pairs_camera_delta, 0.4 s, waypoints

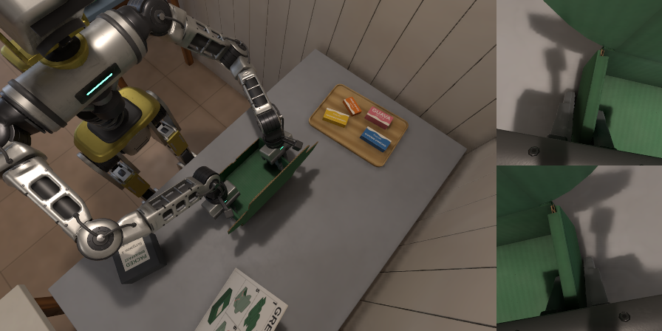R -56 161 916, 29 58 76, -70 67 -25, 13. L 123 -2 973, 29 62 73, -70 66 -27, 14. Base. Camera 926, 0 -38 -92

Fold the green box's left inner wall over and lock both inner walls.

R: position x=-4 y=+7 z=-3 rotation rx=-2.0 ry=+0.6 rz=+0.0 grip=-1 | L: position x=+6 y=+8 z=+32 rotation rx=-0.2 ry=-0.4 rz=+0.1 grip=-1 | base forward=-1 left=+0 turn_left=+0.0
